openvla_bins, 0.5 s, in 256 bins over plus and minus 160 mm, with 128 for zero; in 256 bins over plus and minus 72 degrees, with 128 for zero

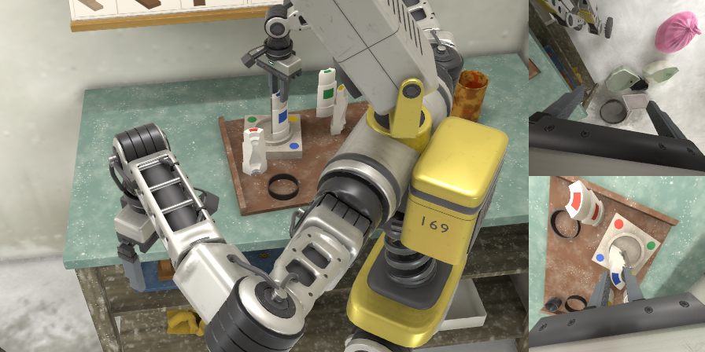R 37 -207 1698, 2 72 69, -70 -48 53, 25. L -153 117 1008, 2 72 70, -49 61 -62, 110. Base. Camera 1216, -2 -72 -70

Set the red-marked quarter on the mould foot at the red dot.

128 120 120 128 127 127 80 128 128 128 128 128 128 255 128 128 128
